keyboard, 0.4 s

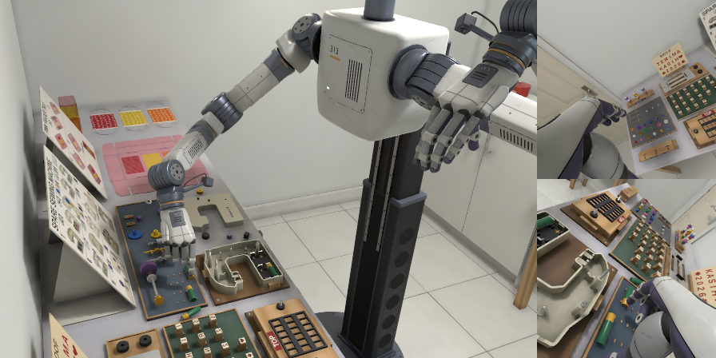R -177 804 1029, 0 100 0, 39 0 -92, 51, tips 15 1 125, 15 91 125, 6 44 74, -10 40 66, -21 39 60. L 291 324 707, 0 100 0, 85 0 53, 96, tips 15 12 123, 21 -106 124, 4 -106 125, -13 -107 122, -28 -104 102. Base. Camera 859, 2 48 88, 100 -4 0

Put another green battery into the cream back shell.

R> d6 f30 w2 q1 x11 thumb 0 4 0 index 0 -5 0
